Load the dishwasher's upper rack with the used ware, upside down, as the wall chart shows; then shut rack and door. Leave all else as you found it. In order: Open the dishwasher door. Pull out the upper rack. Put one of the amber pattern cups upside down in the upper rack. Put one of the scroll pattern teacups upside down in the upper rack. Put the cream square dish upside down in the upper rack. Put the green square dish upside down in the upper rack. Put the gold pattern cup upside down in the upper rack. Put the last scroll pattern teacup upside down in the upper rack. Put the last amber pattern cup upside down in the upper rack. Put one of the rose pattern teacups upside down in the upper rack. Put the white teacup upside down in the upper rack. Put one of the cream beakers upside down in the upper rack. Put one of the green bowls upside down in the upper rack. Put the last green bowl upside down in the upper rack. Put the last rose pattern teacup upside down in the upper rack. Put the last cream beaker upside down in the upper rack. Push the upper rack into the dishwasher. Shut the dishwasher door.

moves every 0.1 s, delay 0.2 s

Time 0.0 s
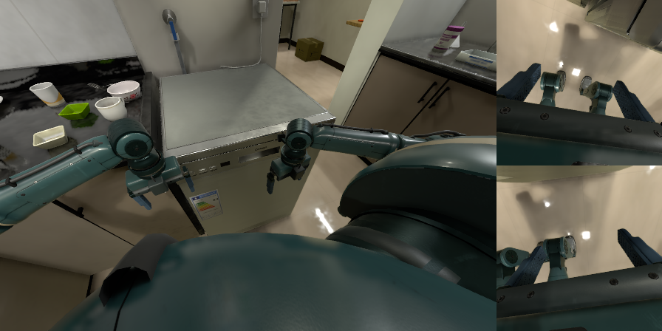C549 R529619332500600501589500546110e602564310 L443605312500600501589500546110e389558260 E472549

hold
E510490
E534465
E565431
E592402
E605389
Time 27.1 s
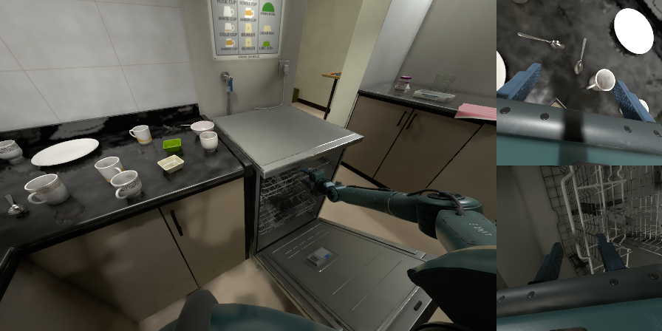C537 R566634410470535589517594469052e600571302 L360547305444572541545485588110e363539221 E486537

R497505508
R494509517
R491510522
R493508521
R494507517
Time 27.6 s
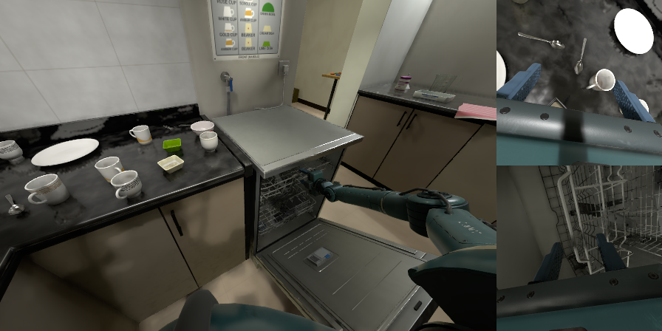C537 R564636414470534589517594469052e592573307 L360547305444572541545485588110e363539220 E486537

R496504513
R497502507
hold
hold
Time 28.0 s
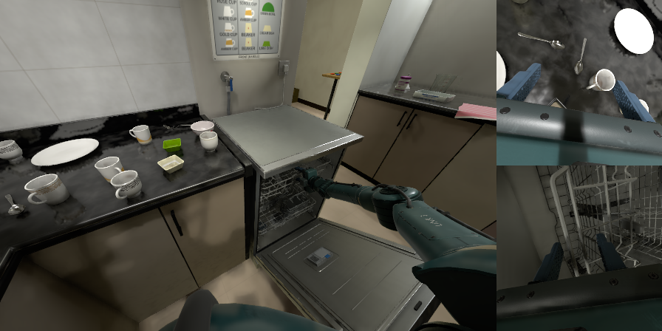C537 R562638421470534589517594470052e581575311 L360547305444572541545485588110e363539221 E486537

R501500500500500500494
R501500500
hold
R500500500500500500494
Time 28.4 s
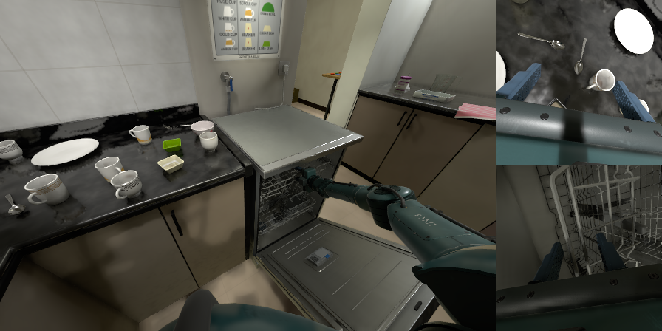C537 R562639421470534589517594470046e581576311 L360547305444572541545485588110e363539221 E486537

hold
R500500500500500500494
hold
R500500500500500500494
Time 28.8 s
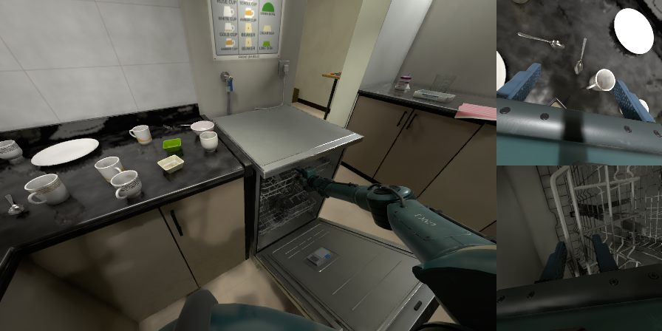C537 R562639421470534589517594470034e581576311 L360547305444572541545485588110e363540221 E486537

hold
R500500500500500500494
hold
R500501500500500500494
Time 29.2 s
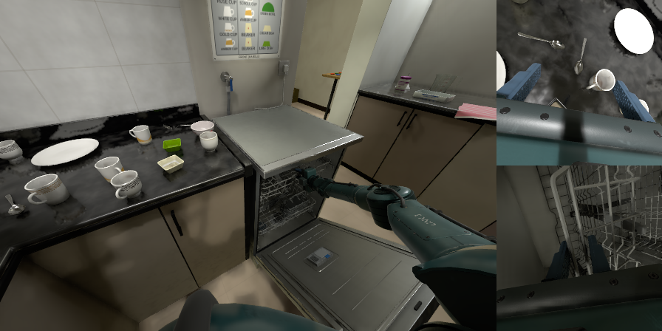C537 R562638421470534589517594470022e581575311 L360547305444572541545485588110e363539221 E486537

hold
R500501499500500500494
R501501498
R504501494
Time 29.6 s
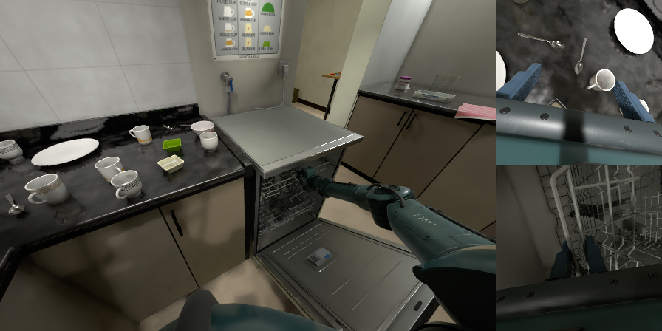C537 R562638421470535589517594469021e581575311 L360547305444572541545485588110e363539221 E486537

R507501487
R512501478e531495486
R516501471
R520501466
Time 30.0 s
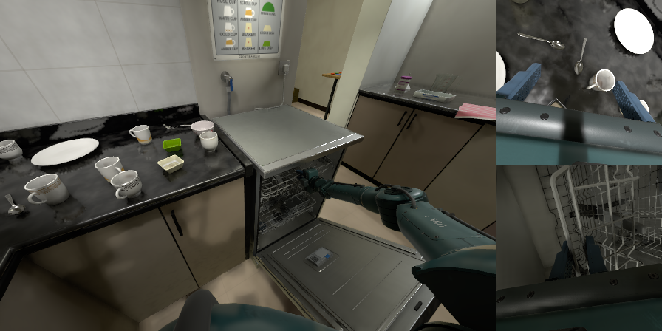C537 R564639417470535589517594469021e589574308 L360547305444572541545485588110e363539220 E486537

R523500461
R525500457
R526499456
R526499456e530483474
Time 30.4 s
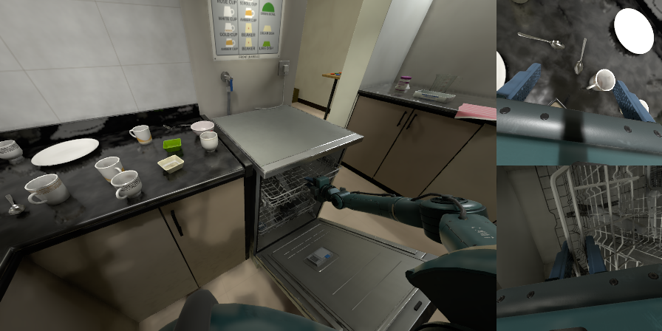C537 R573639401470535589517593468021e605571296 L360547305444572541545485588110e363540220 E486537

R526499456
R526499457
R526498457
R526498457
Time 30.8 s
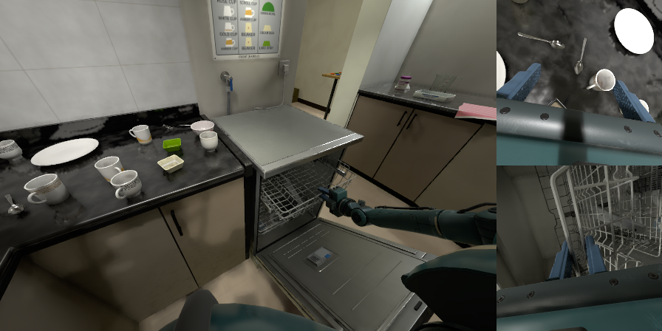C537 R583639382470535589516593468021e617564285 L360547305444572541545485588110e363539221 E486537

R526498456
R526498457
R526497457
R526497457501500499500
